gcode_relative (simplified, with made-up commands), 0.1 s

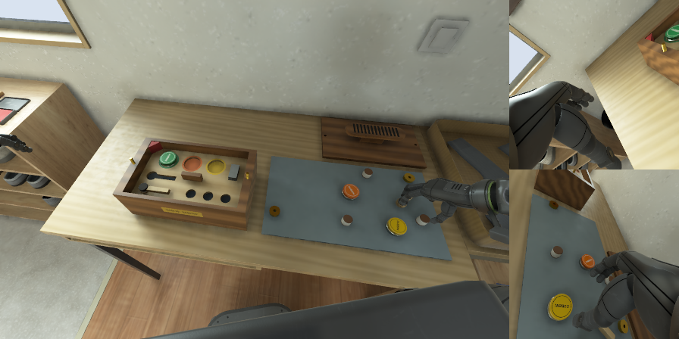R 299 -434 1000, 0 0 -100, 84 55 0, 58, tips 13 4 105, 20 74 106, 5 74 105, -8 34 55, -18 33 50. L 499 479 1091, 0 0 -100, -97 26 0, 81, tips 13 10 103, 18 -89 104, 3 -90 105, -11 -90 102, -24 -88 86. Base. Head -9 54. Camera 123 -11 1494, 58 -9 -81, -15 -99 0

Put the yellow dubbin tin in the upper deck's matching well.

T1 G91 G1 X0.4 Y0.1 Z-15.6 A0.0 B-0.1 C1.6 S57.5
